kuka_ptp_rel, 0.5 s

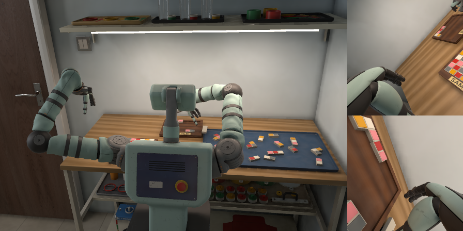R joints 143 38 -108 91 -131 100 -138, 626 -62 910, 2 -46 -89, 100 -3 4, 81, tips 13 -8 104, 18 85 105, 3 87 105. L joints 114 139 -44 117 159 -115 57, 334 420 1092, 0 0 -100, -100 0 0, 81, tips 13 10 103, 18 -89 104, 3 -90 105. Torso joints 84. Base. Camera -918 -186 1643, 90 15 -41, 15 -99 -3

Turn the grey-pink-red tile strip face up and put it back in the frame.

R: PTP_REL {A1 2.04, A2 0.61, A3 -5.15, A4 5.98, A5 -0.78, A6 3.75, A7 -0.92}
